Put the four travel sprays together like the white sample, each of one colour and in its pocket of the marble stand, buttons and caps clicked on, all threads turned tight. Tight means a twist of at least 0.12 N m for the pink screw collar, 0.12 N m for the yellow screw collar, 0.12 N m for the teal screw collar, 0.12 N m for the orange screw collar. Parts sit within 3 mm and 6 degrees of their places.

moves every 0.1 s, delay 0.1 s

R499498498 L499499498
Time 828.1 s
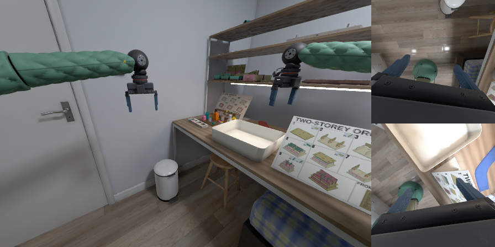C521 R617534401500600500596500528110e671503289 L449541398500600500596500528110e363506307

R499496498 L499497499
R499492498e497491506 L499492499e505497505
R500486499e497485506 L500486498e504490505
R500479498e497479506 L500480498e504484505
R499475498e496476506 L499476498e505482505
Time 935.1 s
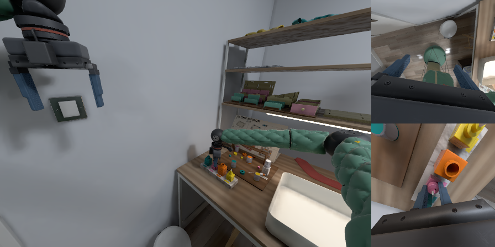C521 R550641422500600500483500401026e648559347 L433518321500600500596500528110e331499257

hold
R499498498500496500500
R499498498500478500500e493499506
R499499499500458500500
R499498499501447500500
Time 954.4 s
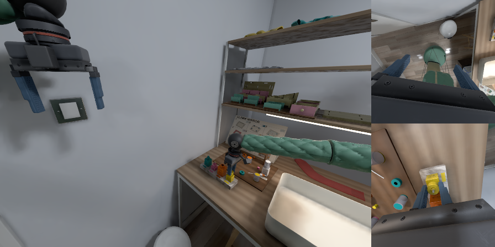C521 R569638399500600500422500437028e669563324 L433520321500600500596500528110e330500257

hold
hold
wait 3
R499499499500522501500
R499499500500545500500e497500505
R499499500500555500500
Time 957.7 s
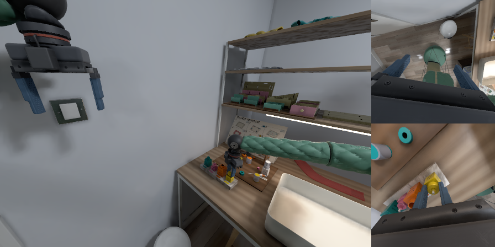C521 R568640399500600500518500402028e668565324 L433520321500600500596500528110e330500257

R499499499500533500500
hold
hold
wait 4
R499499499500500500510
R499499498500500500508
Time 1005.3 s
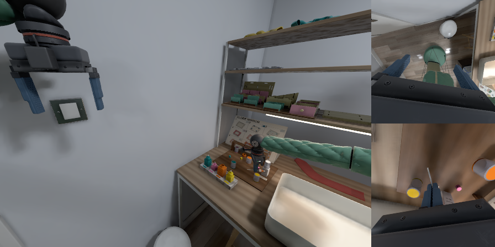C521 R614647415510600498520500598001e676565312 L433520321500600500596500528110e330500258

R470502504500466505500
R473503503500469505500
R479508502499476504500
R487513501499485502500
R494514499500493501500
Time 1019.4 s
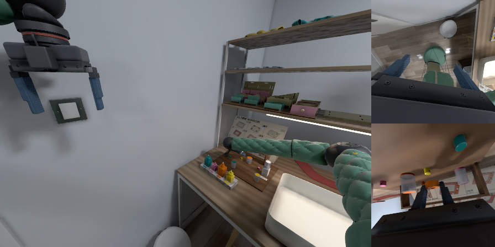C521 R611643457567564538451500587032e651570344 L433520321500600500596500528110e330500257

R489506440500482500500e533501463
R490510443500483500500e528502466
R491513455500486500500
R493516471499491500500
R497516486499496500500
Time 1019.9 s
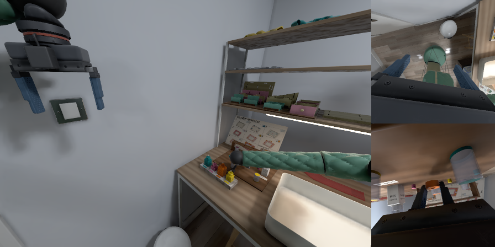C521 R606648431554564555428500570032e667569326 L433520321500600500596500528110e330500258

R499513495
R500506499
R500500499
hold
hold
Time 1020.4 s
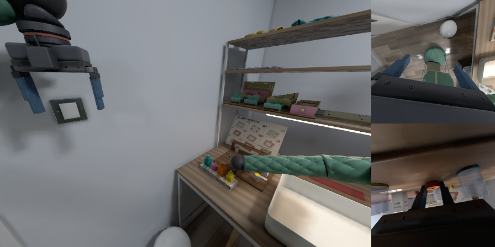C521 R605653429552564556427500568032e668571324 L433520321500600500596500528110e330500257

R500498499500500500510
R499498499500500500509
hold
hold
R500498499
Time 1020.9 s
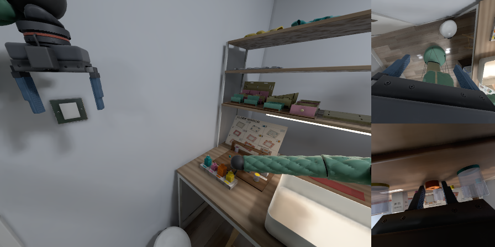C521 R605653429552564556427500568041e668571324 L433520321500600500596500528110e330500257

hold
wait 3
R499487499
R499477499499500502500
R499477499491498508500
R499486498483496515505
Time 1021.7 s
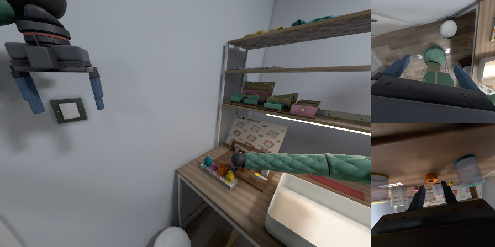C521 R605648428551567555427500568041e669570323 L433520321500600500596500528110e330500257

R499491499478495520500
R499495498476495521500
R498496497475495521500
R497495497475495520500
R496497497477495518500e492497513
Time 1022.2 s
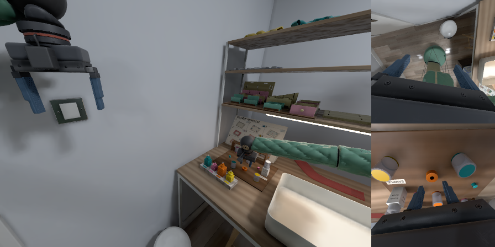C521 R605645428517596522421500561046e672566318 L433520322500600500596500528110e330500258

R497501496481496515500e490497516
R498507497489498509500e492501512
R500512498496499503500
R500509498499500500500
R499503498
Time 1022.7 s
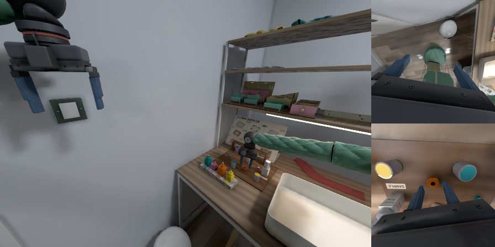C521 R604649427500600500418500557046e670566321 L433520321500600500596500528110e330500257

hold
hold
hold
R499504499
R499510499
R499512498
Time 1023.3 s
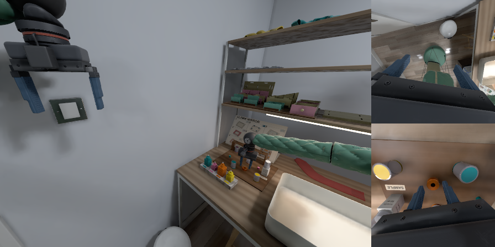C521 R604650427500600500418500557046e670566322 L433520321500600500596500528110e330500257

R499509498
R499504499
hold
hold
R500498499500500500479
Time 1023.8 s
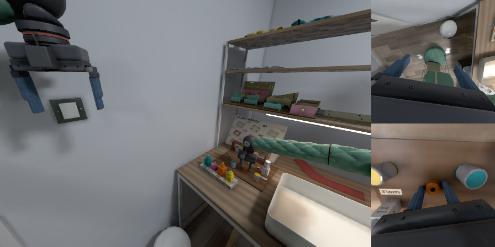C521 R604655427500600500418500557046e669567323 L433520321500600500596500528110e330500257

R500498499
hold
hold
hold
R499498499500500500492
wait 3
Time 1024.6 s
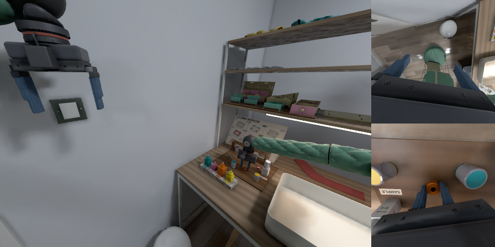C521 R604655427500600500418500557031e669567323 L433520321500600500596500528110e330500257

R497485497501498500500
R493473495501495500500
R479464490500486500500
R464462484500477499500
R454463480500470499500e492491513
R450466478500467500500e489491515
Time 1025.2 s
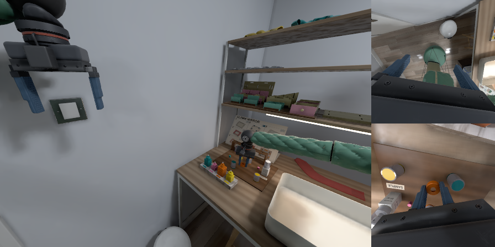C521 R596642423500600501409500540031e669565322 L433520321500600500596500528110e330500257

R449468478499467500500e487493518
R450471477499467500500e486495519
R450472478500467501500e485495520
R454476479500470501500e484495520
R468488485500479500500e485497518
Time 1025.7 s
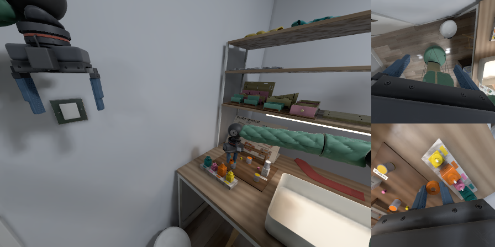C521 R569627412500600501402500480031e665562329 L433520321500600500596500528110e330500257

R483501492499489500500
R493504496499495500500
R498502498
hold
hold
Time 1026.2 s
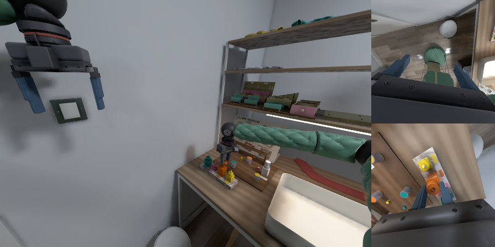C521 R560625408500600500409500459031e662561333 L433520321500600500596500528110e331500257

hold
hold
hold
hold
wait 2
R497499504501500500500
